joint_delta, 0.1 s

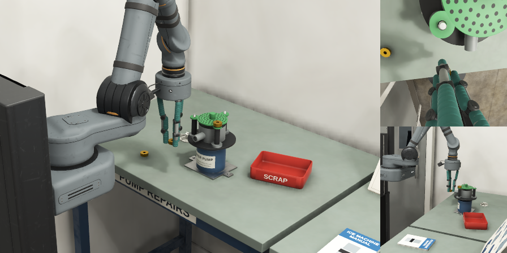R joints 12 -31 19 132 -9 35 -26, 468 58 117, 0 0 -100, 61 -79 0, 23. Torso joints 820. Base. Camera -686 -1116 912, 66 63 -42, 70 -72 2

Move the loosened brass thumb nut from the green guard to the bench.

R467542538566535379788492 B500500500
